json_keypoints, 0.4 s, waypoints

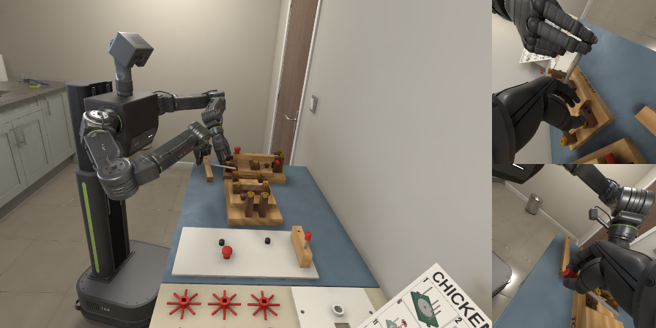R 402 -57 1005, -6 16 -98, -15 97 17, 13, tips 13 24 104, 19 49 106, 6 49 105, -8 35 47, -18 35 43. L 482 24 984, 34 15 -93, -37 93 2, 24, tips 13 -21 104, 20 -57 106, 5 -58 106, -9 -34 55, -18 -33 50. Base. Camera 754 -1038 1469, -15 90 -41, 98 20 10
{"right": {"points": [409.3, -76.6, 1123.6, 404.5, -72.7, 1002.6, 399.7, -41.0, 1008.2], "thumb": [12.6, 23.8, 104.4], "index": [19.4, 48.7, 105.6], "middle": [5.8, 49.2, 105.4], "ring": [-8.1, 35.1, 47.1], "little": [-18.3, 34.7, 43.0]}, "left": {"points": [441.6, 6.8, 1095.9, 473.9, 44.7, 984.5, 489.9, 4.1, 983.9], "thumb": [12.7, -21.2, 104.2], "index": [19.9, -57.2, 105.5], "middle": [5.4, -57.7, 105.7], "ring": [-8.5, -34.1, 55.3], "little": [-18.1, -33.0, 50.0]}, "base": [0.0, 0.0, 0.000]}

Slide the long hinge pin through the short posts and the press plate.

{"right": {"points": [374.9, -34.8, 1043.5, 378.2, -43.9, 923.5, 371.6, -24.4, 923.6], "thumb": [14.6, 43.5, 97.8], "index": [17.8, 38.4, 101.9], "middle": [4.9, 40.5, 100.3], "ring": [-9.1, 36.2, 47.1], "little": [-17.8, 34.0, 43.7]}, "left": {"points": [435.3, -19.1, 1053.5, 467.3, 15.3, 940.9, 481.1, -26.3, 940.6], "thumb": [12.9, -21.2, 104.2], "index": [19.9, -57.3, 105.6], "middle": [5.4, -57.9, 105.8], "ring": [-8.6, -34.0, 55.4], "little": [-17.8, -33.1, 50.1]}, "base": [0.0, 0.1, 0.000]}
